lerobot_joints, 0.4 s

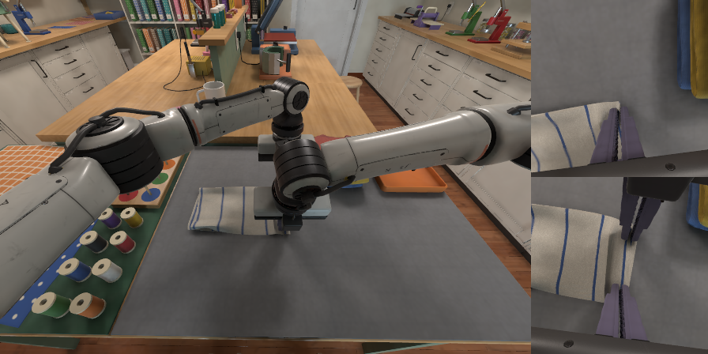R joints 96 22 -101 119 -105 82 98, 400 -45 836, 27 0 -96, 0 -100 0, 4. L joints 86 -5 -86 52 90 -94 -123, 504 -49 835, -12 -1 -99, 0 -100 1, 6. Torso joints 287. Base. Head 0 46. Camera 150 0 1258, 70 0 -72, 0 -100 0
{"right_j1.pos": 95.6, "right_j2.pos": 22.3, "right_j3.pos": -100.5, "right_j4.pos": 118.8, "right_j5.pos": -104.9, "right_j6.pos": 82.3, "right_j7.pos": 98.2, "right_grip.pos": 3, "left_j1.pos": 85.7, "left_j2.pos": -5.1, "left_j3.pos": -86.1, "left_j4.pos": 52.3, "left_j5.pos": 90.0, "left_j6.pos": -94.1, "left_j7.pos": -122.5, "left_grip.pos": 5, "t1.pos": 287.3, "forward.pos": 0.0, "left.pos": 0.0, "turn_left.pos": 0.0, "pan.pos": -0.1, "tilt.pos": 45.7}

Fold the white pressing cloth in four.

{"right_j1.pos": 95.0, "right_j2.pos": 21.6, "right_j3.pos": -100.7, "right_j4.pos": 118.0, "right_j5.pos": -105.1, "right_j6.pos": 81.9, "right_j7.pos": 98.3, "right_grip.pos": 5, "left_j1.pos": 85.2, "left_j2.pos": -3.9, "left_j3.pos": -86.1, "left_j4.pos": 53.5, "left_j5.pos": 89.8, "left_j6.pos": -93.9, "left_j7.pos": -122.5, "left_grip.pos": 0, "t1.pos": 286.8, "forward.pos": 0.0, "left.pos": 0.0, "turn_left.pos": 0.0, "pan.pos": -0.1, "tilt.pos": 45.8}
